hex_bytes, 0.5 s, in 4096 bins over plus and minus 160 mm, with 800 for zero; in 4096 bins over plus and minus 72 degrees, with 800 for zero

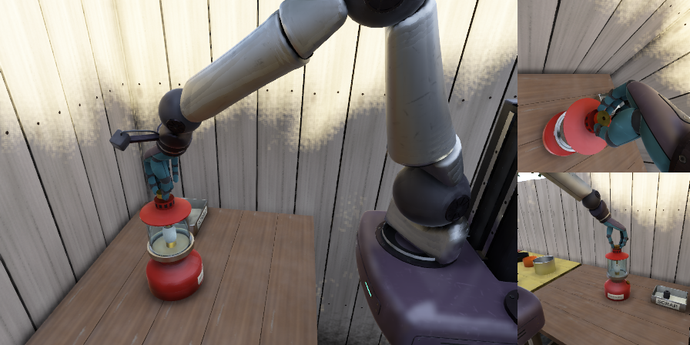R -214 362 602, 0 100 -1, -63 1 78, 21, tips 14 30 123, 21 65 125, 4 67 125, -13 61 121, -28 63 109. Base. Camera 1457, 0 46 89, 100 -1 0

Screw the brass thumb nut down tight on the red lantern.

80C82E7FA7FB80CE31EF3800800800800800800800800800800800800800800800800800800
